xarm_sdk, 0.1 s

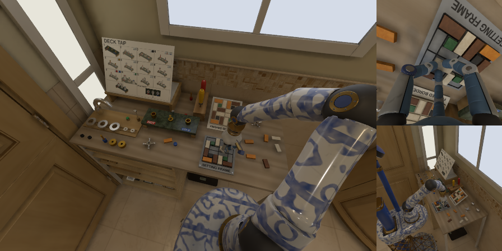R 442 77 45, 1 0 -100, 0 100 0, 13, tips 0 -12 145, 15 7 146, -13 6 146. Base. Camera 12 169 751, 58 15 -80, 25 -97 0
arm.set_servo_cartesian([442.1, 77.1, 45.1, 179.8, 0.3, 179.9])
arm.set_gripper_position(78)
arm.move_thumb(0.0, -12.2, 144.9)
arm.move_index(15.1, 7.0, 146.1)
arm.move_middle(-13.5, 6.1, 146.0)
base.move(0.0, 0.0, 0.0)

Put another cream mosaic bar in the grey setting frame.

arm.set_servo_cartesian([443.3, 78.1, 37.5, 180.2, 0.5, 179.4])
arm.set_gripper_position(0)
arm.move_thumb(0.0, -10.2, 144.1)
arm.move_index(8.2, 4.4, 143.2)
arm.move_middle(-6.7, 4.2, 143.2)
base.move(0.0, -0.1, 0.0)
